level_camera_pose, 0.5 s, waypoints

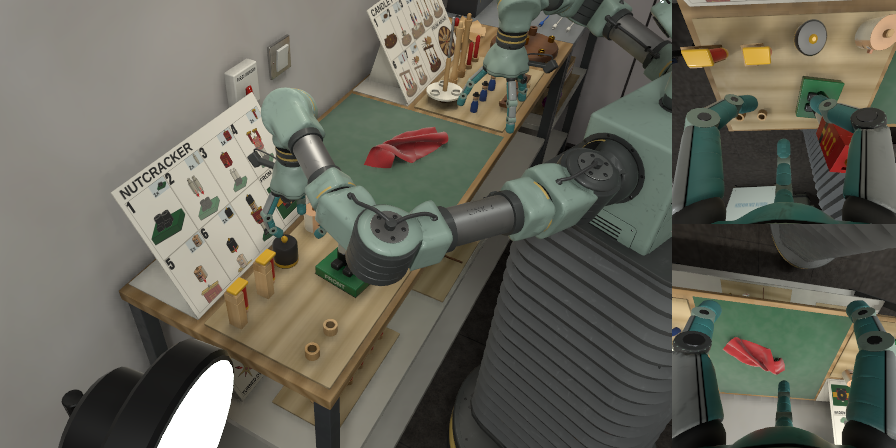R 355 689 1167, 0 100 0, -80 0 -60, 142, tips 0 -82 147, 71 41 147, -71 41 147. L -74 742 841, 2 100 0, 4 0 100, 68, tips 0 42 147, 36 -21 146, -37 -22 147. Base. Camera 931, 0 66 75, 100 1 0
R589672542500600500420500440142t500500500i500500500m500500500 L482685460502600500504500600068t500500500i500500500m500500500 B500500500

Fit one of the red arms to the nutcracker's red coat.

L466699463499600500551500586068i499500500
